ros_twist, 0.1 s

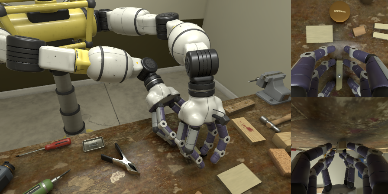R 921 230 956, 86 -5 -50, 6 100 0, 56, tips 29 -40 234, 29 41 235, -29 40 235, -29 -41 235. L 1039 208 964, 33 -8 -94, -23 -97 0, 30, tips 29 28 234, 29 -28 234, -29 -28 234, -29 28 234. Camera 1258 -235 1534, -64 50 -58, 59 81 4

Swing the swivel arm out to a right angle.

right_twist: {linear: {x: 0.000, y: 0.000, z: 0.000}, angular: {x: 0.00, y: 0.00, z: 0.00}}
right_gripper: {position: 0.057}
right_thumb: {thumb_x: 0.000, thumb_y: 0.000, thumb_z: 0.000}
right_index: {index_x: 0.000, index_y: 0.000, index_z: 0.000}
right_middle: {middle_x: 0.000, middle_y: 0.000, middle_z: 0.000}
right_ring: {ring_x: 0.000, ring_y: 0.000, ring_z: 0.000}
left_twist: {linear: {x: 0.000, y: 0.000, z: 0.000}, angular: {x: 0.00, y: 0.00, z: 0.00}}
left_gripper: {position: 0.031}
left_thumb: {thumb_x: 0.000, thumb_y: 0.000, thumb_z: 0.000}
left_index: {index_x: 0.000, index_y: 0.000, index_z: 0.000}
left_middle: {middle_x: 0.000, middle_y: 0.057, middle_z: -0.014}
left_ring: {ring_x: 0.000, ring_y: -0.057, ring_z: -0.011}
